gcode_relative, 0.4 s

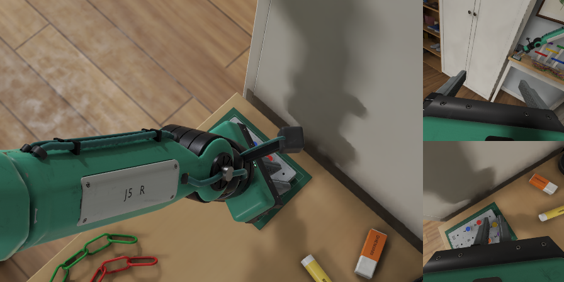R 459 -739 41, 54 -21 -81, -38 -93 -1, 18. L 455 74 154, 37 -92 -15, -91 -39 13, 110. Camera 154 -887 886, 31 26 -91, 70 -71 3

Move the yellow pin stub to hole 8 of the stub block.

T1 G91 G1 X-0.4 Y1.1 Z-8.6
T2 G91 G1 X0.0 Y-0.1 Z0.0
